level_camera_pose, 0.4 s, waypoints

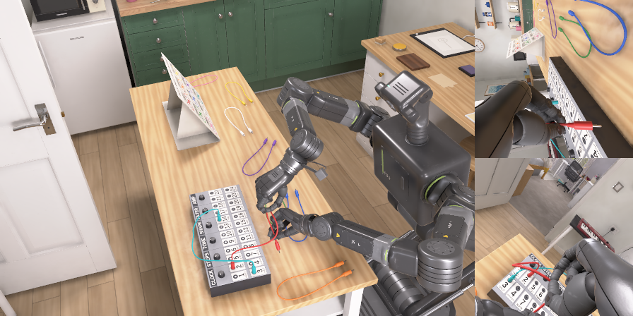R 28 959 930, -15 98 -8, -86 -18 -47, 0, tips 17 40 107, 19 51 108, 7 45 63, -11 43 56, -22 42 51. L 42 1087 952, -75 66 -5, 10 4 -99, 0, tips 16 -41 126, 24 -51 126, 6 -49 126, -10 -40 66, -21 -39 59. Base. Camera 1213, -4 63 78, 100 6 0
R507740482485598492414482453000t500500500i500500500m500500500r500500500l500500500 L511772488425566495510504401000t500500500i500500500m500500500r500500500l500500500 B500500500

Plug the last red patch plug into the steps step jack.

Rt503522484i505480484 Lt500495497i500499500m500498498r500500499l501500499
